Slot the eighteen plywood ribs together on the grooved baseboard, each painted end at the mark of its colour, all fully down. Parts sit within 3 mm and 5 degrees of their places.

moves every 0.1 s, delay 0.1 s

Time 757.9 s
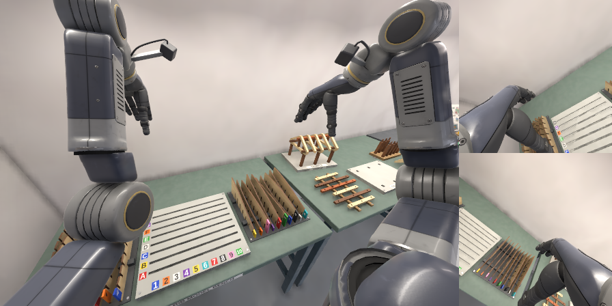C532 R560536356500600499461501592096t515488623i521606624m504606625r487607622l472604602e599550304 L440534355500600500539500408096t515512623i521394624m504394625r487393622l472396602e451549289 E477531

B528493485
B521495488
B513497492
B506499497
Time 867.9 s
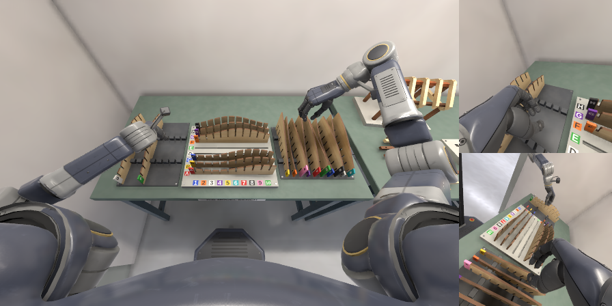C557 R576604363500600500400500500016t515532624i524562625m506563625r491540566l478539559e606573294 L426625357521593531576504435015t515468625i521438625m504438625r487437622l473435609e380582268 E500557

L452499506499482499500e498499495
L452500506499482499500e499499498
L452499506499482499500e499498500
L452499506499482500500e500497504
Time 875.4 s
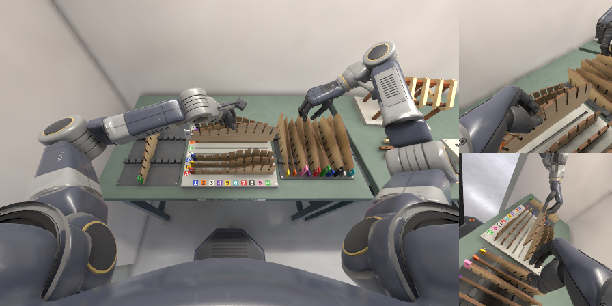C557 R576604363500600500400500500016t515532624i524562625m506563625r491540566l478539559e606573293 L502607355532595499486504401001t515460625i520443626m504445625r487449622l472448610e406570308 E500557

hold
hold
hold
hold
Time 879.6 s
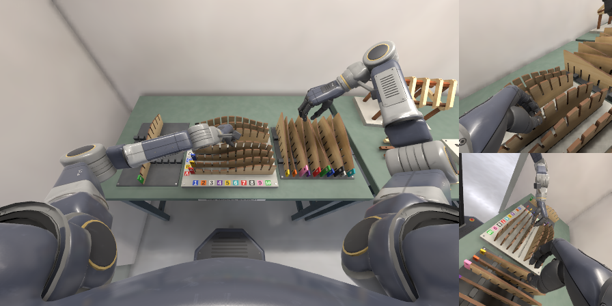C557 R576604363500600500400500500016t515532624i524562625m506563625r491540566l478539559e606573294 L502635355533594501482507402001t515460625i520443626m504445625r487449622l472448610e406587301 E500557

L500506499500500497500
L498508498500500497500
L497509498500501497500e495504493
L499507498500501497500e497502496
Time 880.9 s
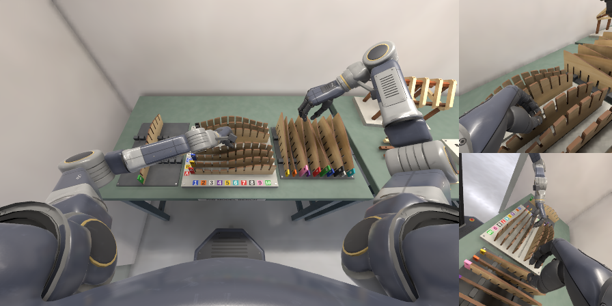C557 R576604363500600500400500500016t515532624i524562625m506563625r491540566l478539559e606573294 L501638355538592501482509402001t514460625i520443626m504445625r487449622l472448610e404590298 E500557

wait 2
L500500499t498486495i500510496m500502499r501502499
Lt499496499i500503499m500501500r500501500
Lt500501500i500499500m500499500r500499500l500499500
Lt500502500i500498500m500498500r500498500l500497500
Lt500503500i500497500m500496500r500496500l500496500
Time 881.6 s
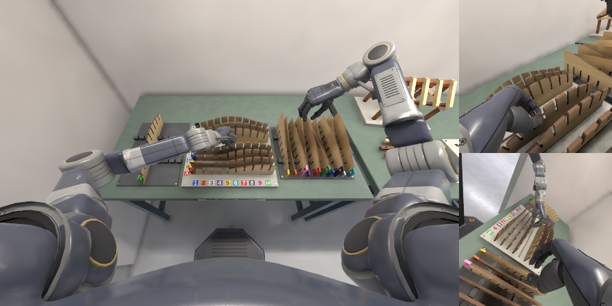C557 R576604363500600500400500500016t515532624i524562625m506563625r491540566l478539559e606573294 L501638355538592501482509402003t515461625i520442626m504445626r487448622l472448610e404590298 E500557

Lt500505500i500496500m500495500r500494500l500494500
Lt500506499i500495500r500492500l500493500
Lt500504499i500499500
Li501501500l500495500
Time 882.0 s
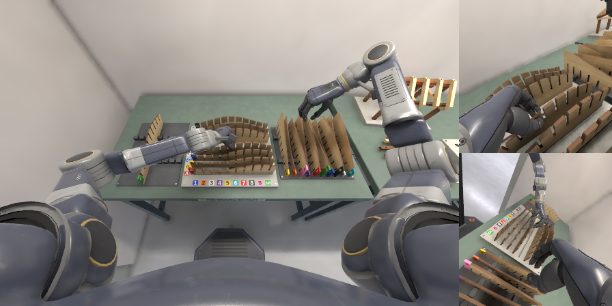C557 R576604363500600500400500500016t515532624i524562625m506563625r491540566l478539559e606573293 L501638355538592501482509402012t515466625i520438626m504440626r487442622l472441610e404590298 E500557

hold
L499496499m500499500r500499500l500497500
L499485499
L496475499500499500500t500501500i500499500r500499500
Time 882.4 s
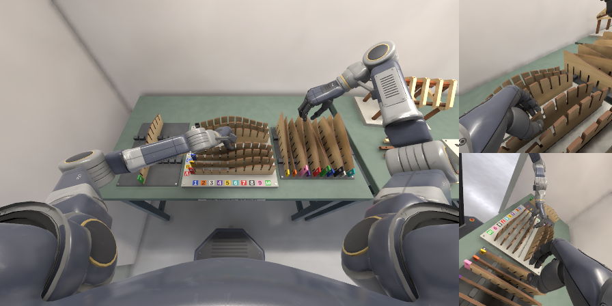C557 R576604363500600500400500500016t515532624i524562625m506563625r491540566l478539559e606573293 L501638355538592501482509402014t515468624i521439626m504439626r487438622l472436610e404590298 E500557

L486470500499494500500e492486502
L475472500499488500500e488488497
L467483501499485500500
L463495502499483500500
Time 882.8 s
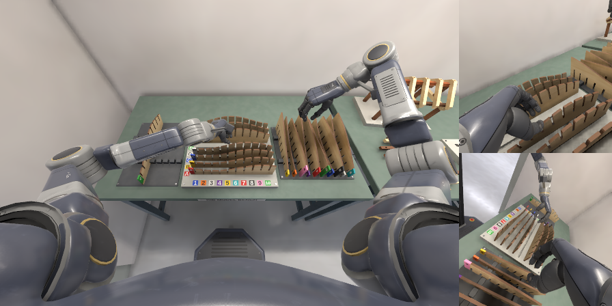C557 R576604363500600500400500500016t515532624i524562625m506563625r491540566l478539559e606573293 L496626355538593504491508401016t515468624i521438626m504438626r487438622l472435610e400585298 E500557

L462500502499482500500e488507483
L462500501499482500500e489505484
L462500501499482500500e491505485
L462500502498482500500e492505486
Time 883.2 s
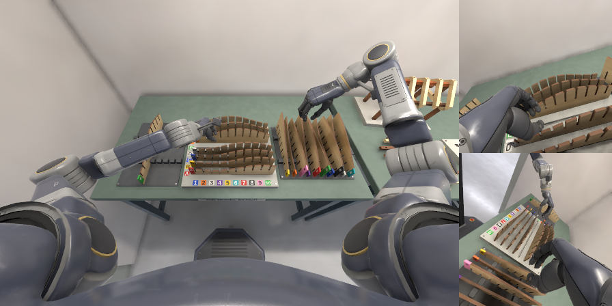C557 R576604363500600500400500500016t515532624i524562625m506563625r491540566l478539559e606573294 L480625357536593512518506402016t515469624i521438626m504438626r487438622l472435610e394587290 E500557

L462500502498482500500e493503488
L462499502499482500500e494503488
L463499502499482501500e495503490
L463500502499482501500e496502491
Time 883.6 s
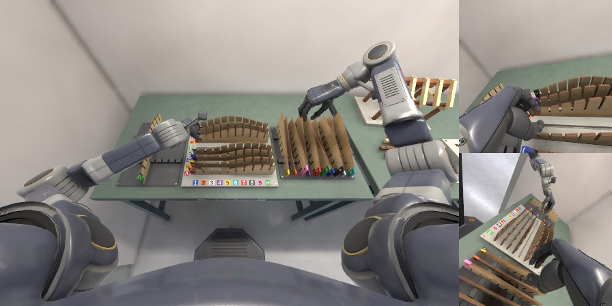C557 R576603363500600500400500500016t515532624i524562625m506563625r491540566l478539559e606573294 L463625358532593520544504410016t515469624i521438626m504438626r487438622l472435610e391589284 E500557

L463500502499482500500e496502492
L462500502498482500500e497502493
L462499502498482500500e498501494
L463499502499482500500e498501495
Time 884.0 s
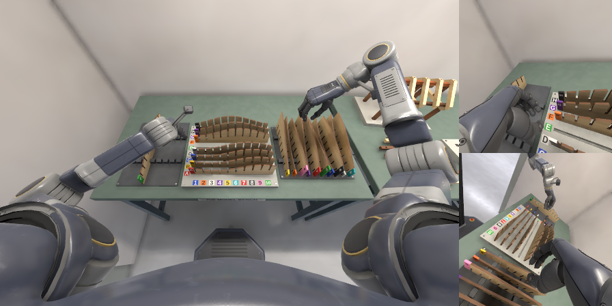C557 R576604363500600500400500500016t515532624i524562625m506563625r491540566l478539559e606573294 L446625360525593526567502425016t515469624i521438626m504438626r487438622l472435610e389590279 E500557

L463500502499482501500e499501497
L463499502499482501500e499500499
L463499502499482500500e500499500
L463499503499482500500e500499501
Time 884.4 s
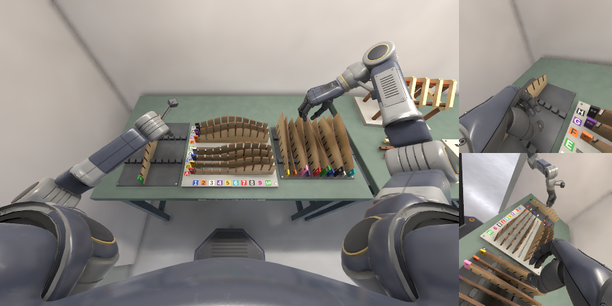C557 R576604363500600500400500500016t515532624i524562625m506563625r491540566l478539559e606573294 L428625361516594530586501449016t515469624i521438626m504438626r487438622l472435610e388590277 E500557

L463499503499482500500e500498502
L463500502499482500500e500498503
L463500502499482500500e501498504
L465502502499483500500e502499505
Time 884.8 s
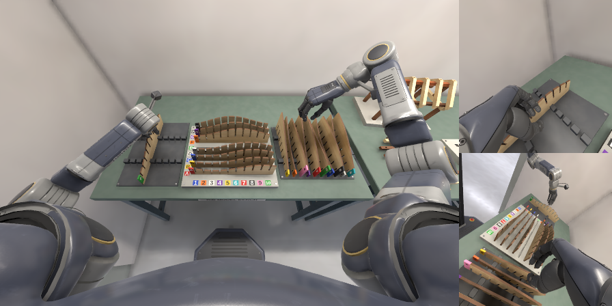C557 R576604363500600500400500500016t515532624i524562625m506563625r491540566l478539559e606573294 L413625363509594532596500471016t515469624i521438626m504438626r487438622l472435610e387590277 E500557

L474509502499487501500e503501504
L483514501499492501500
L492510499500496500500
hold
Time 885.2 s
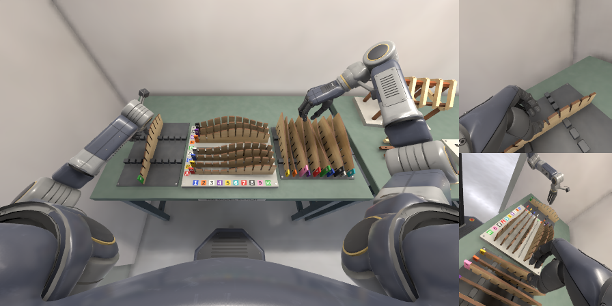C557 R576604363500600500400500500016t515532624i524562625m506563625r491540566l478539559e606573294 L401628364503595531600500490016t515469624i521438626m504438626r487438622l472435610e388590278 E500557

hold
hold
hold
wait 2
L501499500
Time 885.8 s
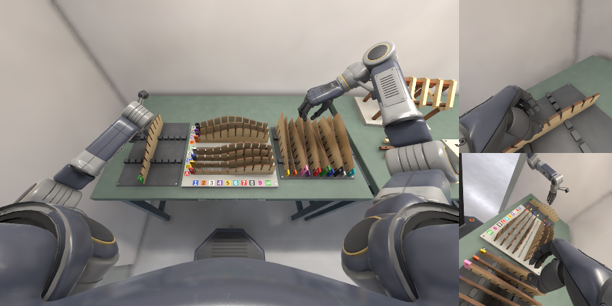C557 R576604363500600500400500500016t515532624i524562625m506563625r491540566l478539559e606573293 L401629364503595532600500492016t515469624i521438626m504438626r487438622l472435610e388591277 E500557

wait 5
L500499499
hold
hold
L505499499500500504500
L510501498500500508500
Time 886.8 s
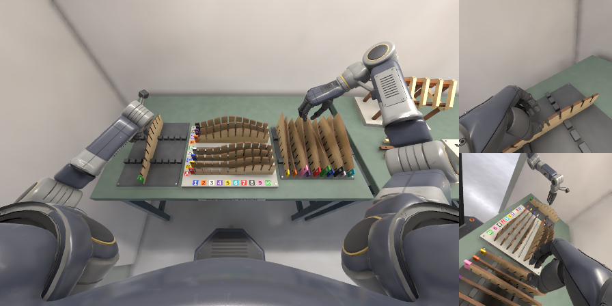C557 R576604363500600500400500500016t515532624i524562625m506563625r491540566l478539559e606573294 L401629364502595532600501492016t515469624i521438626m504438626r487438622l472435610e389591278 E500557

L509507498500500507500
L505513499500500505500
L501516499
L499516498e502503500
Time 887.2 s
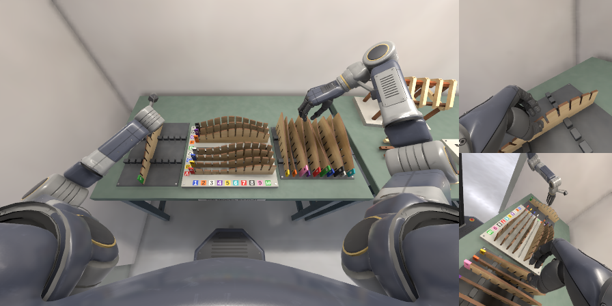C557 R576604363500600500400500500016t515532624i524562625m506563625r491540566l478539559e606573293 L404632364493595532599510492016t515469624i521438626m504438626r487438622l472435610e391592280 E500557

L498510498
hold
hold
Lt500496500i500505500m500505500r500505500l500505500
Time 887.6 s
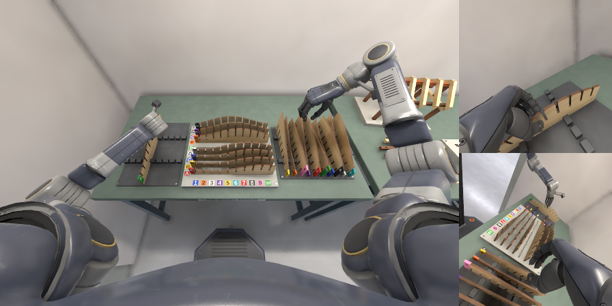C557 R576604363500600500400500500016t515532624i524562625m506563625r491540566l478539559e606573294 L403637364493595532599510492016t515469624i521438626m504438626r487438622l472435610e391593280 E500557

Lt500495500i500506500m500506500l500506500
Li500507500m500506500r500506500l500506500
Lt500496500i500507499m500506499r500506500l501506500
Lt500496500i500501499m500501499r500506500l501506500
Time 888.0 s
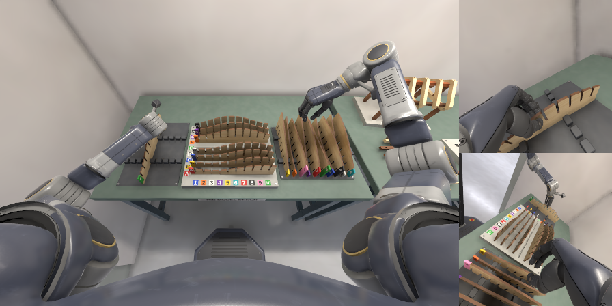C557 R576604363500600500400500500016t515532624i524562625m506563625r491540566l478539559e606573294 L403637364493595532599510492006t515464624i521443626m504444626r487443622l472442610e391593280 E500557

Lt500496500r500505500
Lt501497499i499505499m500502499r501505500l500505499
Lt501490496i499510497m500505498r501503499
Lt502483493i499514496m500507498r501505498
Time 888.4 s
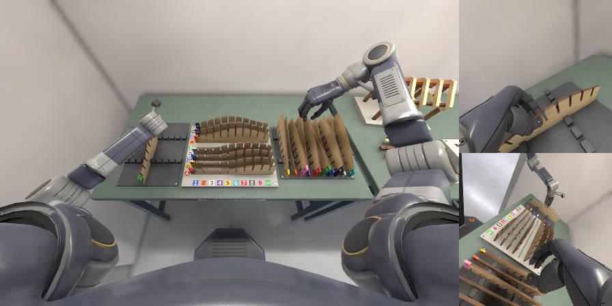C557 R576604363500600500400500500016t515532624i524562625m506563625r491540566l478539559e606573294 L403637364493595532599510492003t515462625i521444626m504445625r487447623l473448609e391593280 E500557

Lt502481492r501506497l500501500
Lr501505498
Lm501505498
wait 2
L501489500
L502478500
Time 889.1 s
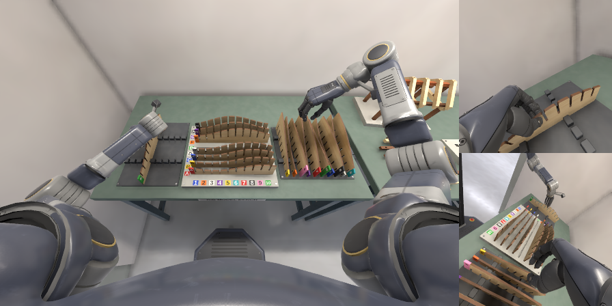C557 R576604363500600500400500500016t515532624i524562625m506563625r491540566l478539559e606573294 L403636364493595531599510492001t515462624i522445626m504446625r488448623l472450609e391593280 E500557

L502465500501502502500
L501457498502503504500e492482506
L500450498501503503500e491477508
L499446499500502501500e493475511
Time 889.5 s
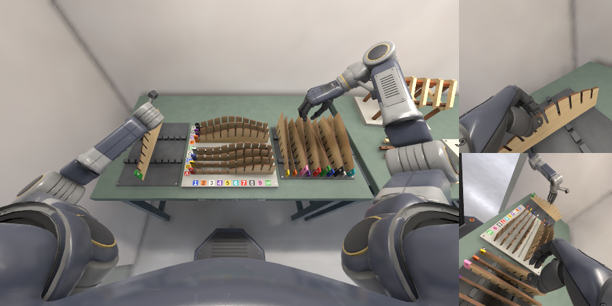C557 R576604363500600500400500500016t515532624i524562625m506563625r491540566l478539559e606573293 L404623364491594533598513489001t516462624i522445626m504447625r488450622l472450609e389588281 E500557

L502446499500502500500i498513494e496475513
L506449499500503500500e498476513
L519464499500509500500e500483511
L532481499499515500500e503490510
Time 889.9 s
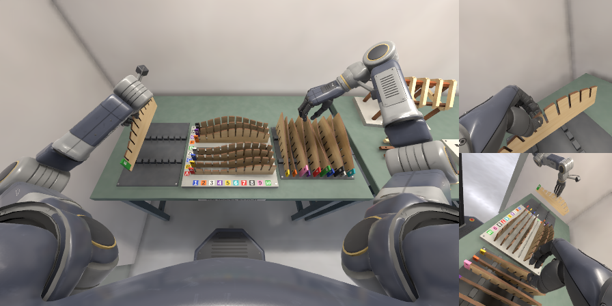C557 R576604363500600500400500500016t515532624i524562625m506563625r491540566l478539559e606573293 L405601364491594533598514485000t516461624i520445626m504447625r488450622l472450609e387578286 E500557

L539493499499518500500e504496508
L539497499499518499500t500482493r500501499
L539499499499519499500
L539499500499519499500
